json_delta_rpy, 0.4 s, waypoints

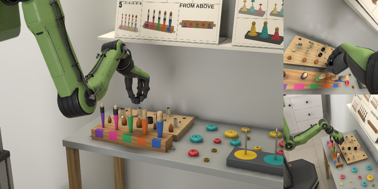R 466 -265 162, 0 0 -100, 93 -38 0, 12, tips 15 34 124, 24 60 126, 6 61 125, -10 42 57. Base. Camera -969 -985 707, 85 42 -31, 43 -90 -3

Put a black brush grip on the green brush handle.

{"arm": {"position": {"x": -30.7, "y": 13.3, "z": 0.7}, "rotation": {"roll": 0.1, "pitch": 0.1, "yaw": 1.9}, "grip": 0.00, "thumb": {"thumb_x": 1.1, "thumb_y": 15.9, "thumb_z": -5.1}, "index": {"index_x": -1.7, "index_y": -9.0, "index_z": -2.9}, "middle": {"middle_x": -0.2, "middle_y": -7.1, "middle_z": -3.1}, "ring": {"ring_x": 0.0, "ring_y": 0.5, "ring_z": -0.5}}}
